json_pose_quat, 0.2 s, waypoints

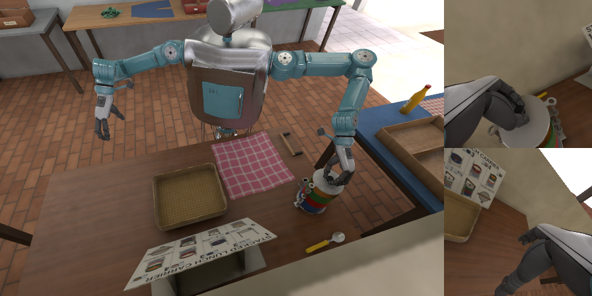R 440 -380 1076, 0 0 -100, 100 0 0, 96, tips 15 -12 123, 21 106 124, 4 106 125. L 425 493 1003, 28 -21 -94, -82 -56 -11, 16, tips 15 -29 124, 21 -59 125, 4 -62 125. Base. Camera 887 177 1664, -60 -14 -79, -24 97 1
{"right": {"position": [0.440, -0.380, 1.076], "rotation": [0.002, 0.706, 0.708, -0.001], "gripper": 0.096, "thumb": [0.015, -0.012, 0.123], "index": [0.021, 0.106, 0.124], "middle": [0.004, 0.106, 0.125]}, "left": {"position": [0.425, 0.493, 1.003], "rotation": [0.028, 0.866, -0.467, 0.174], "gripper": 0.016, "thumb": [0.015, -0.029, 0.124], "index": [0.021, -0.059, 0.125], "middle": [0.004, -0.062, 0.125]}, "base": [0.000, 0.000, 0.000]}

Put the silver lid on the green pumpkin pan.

{"left": {"position": [0.426, 0.491, 1.001], "gripper": 0.001, "thumb": [0.016, -0.040, 0.122], "index": [0.021, -0.053, 0.123], "middle": [0.005, -0.058, 0.124]}}
